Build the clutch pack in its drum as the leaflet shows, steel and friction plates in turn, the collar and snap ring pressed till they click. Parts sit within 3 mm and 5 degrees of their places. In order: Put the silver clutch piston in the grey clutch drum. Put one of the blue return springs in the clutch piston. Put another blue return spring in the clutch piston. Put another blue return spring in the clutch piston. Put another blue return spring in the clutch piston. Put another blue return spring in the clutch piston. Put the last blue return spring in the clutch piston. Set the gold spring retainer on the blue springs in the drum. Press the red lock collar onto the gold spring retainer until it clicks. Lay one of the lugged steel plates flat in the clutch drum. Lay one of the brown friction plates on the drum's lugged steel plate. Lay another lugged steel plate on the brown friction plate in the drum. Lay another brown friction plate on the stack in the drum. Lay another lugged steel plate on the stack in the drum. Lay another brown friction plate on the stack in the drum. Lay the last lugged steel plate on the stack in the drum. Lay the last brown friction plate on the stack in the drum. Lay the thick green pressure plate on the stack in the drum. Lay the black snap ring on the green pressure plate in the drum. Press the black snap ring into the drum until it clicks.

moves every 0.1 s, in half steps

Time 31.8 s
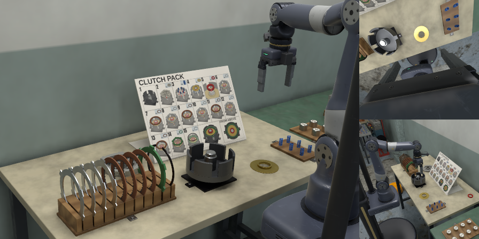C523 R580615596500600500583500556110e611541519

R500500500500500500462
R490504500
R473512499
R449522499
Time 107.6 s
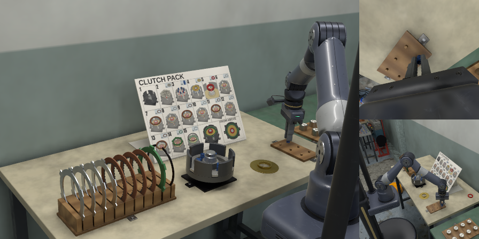C523 R612683650500600500487500599012e613570585

R492468491
R472460470
R450464448
R436464434
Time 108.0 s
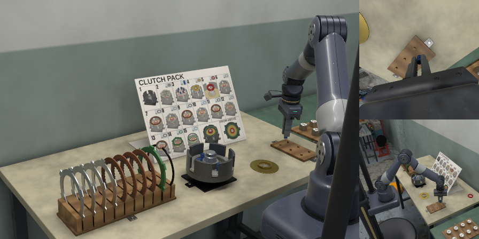C523 R607676645500600501487499599012e610564579

R428468427
R428470427
R430470427
R430468427498500500500
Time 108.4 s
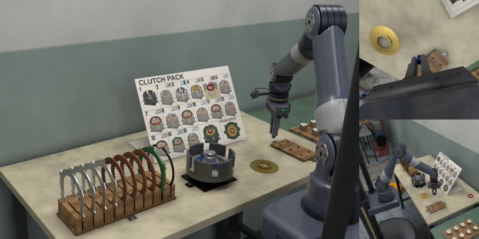C523 R591669629500600501487499599012e603555566

R428470427
R428470425
R430470427
R431470429
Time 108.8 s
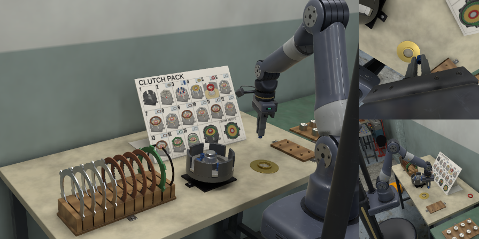C523 R576663613501600501487500599012e599549554

R428470427
R428474427
R428476425
R428482425
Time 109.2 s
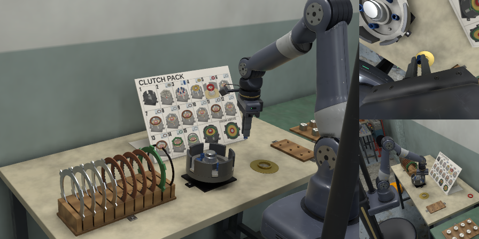C523 R560657597501600500487500599012e596546543

R426490428
R429500429
R433512432
R456540455
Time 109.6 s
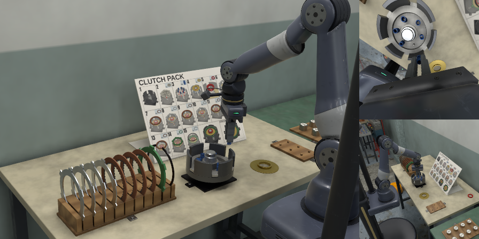C523 R545657582501600500487500599012e592545537

R480566481
R495562497
R500544498
R502520500
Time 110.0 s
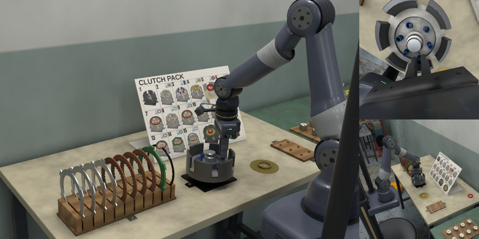C523 R542669580501600500487500599012e585548542

R502506500
hold
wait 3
R502498502
hold
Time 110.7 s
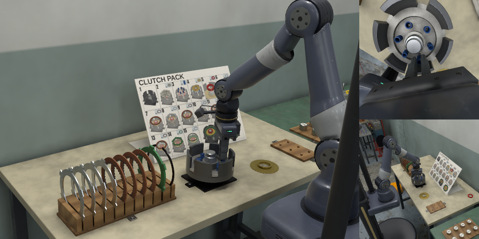C523 R542670580501600500487500599012e585548542

R502500502
hold
hold
R502498500
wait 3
R502500500
R500502500
R500506500
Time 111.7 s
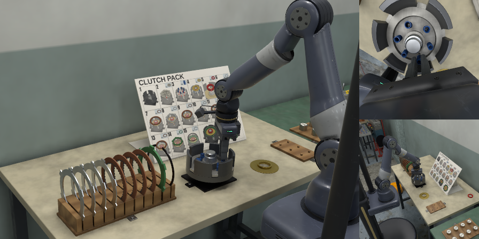C523 R542670580501600500487500599012e584549543

R502508500
R502508500
R502510500
R502510500
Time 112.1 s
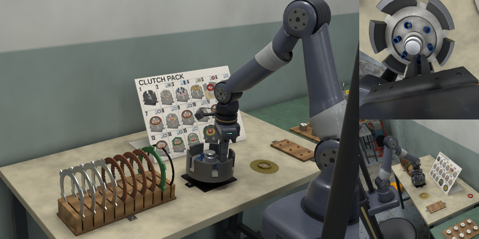C523 R542672580500600500487500599012e583549544

R504512499
R502508500
R502502500500500500500
hold
